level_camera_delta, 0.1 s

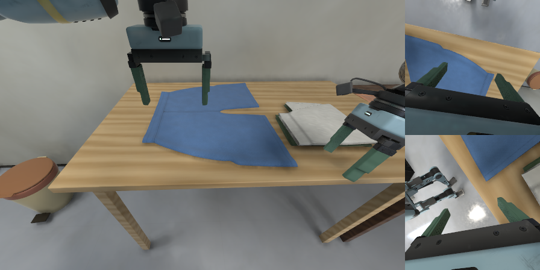R 316 268 234, -32 94 -14, 36 26 90, 110. L -56 143 289, 0 100 0, -100 0 0, 110. Base. Head 0 40. Camera 1152, 0 64 77, 100 0 0

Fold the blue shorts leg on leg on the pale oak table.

R479494520507486492500 L500501500 E500500
